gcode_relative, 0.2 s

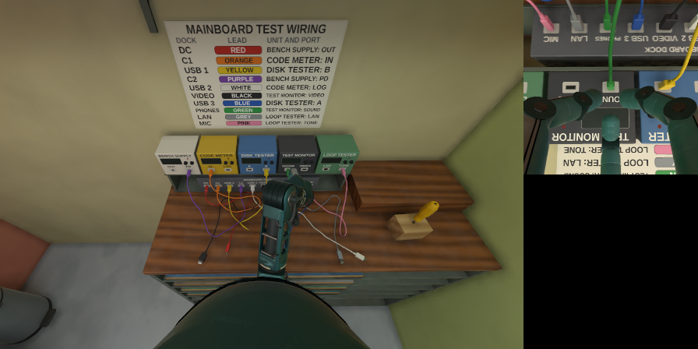R 549 -101 184, 82 1 -58, 28 87 41, 20, tips 0 -18 152, 16 9 152, -16 9 152. Base. Head 0 50. Camera 107 0 748, 64 0 -77, 0 -100 0

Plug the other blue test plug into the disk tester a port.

G91 G1 X-0.1 Y0.0 Z12.9 A0.0 B0.0 C0.0 S20.0
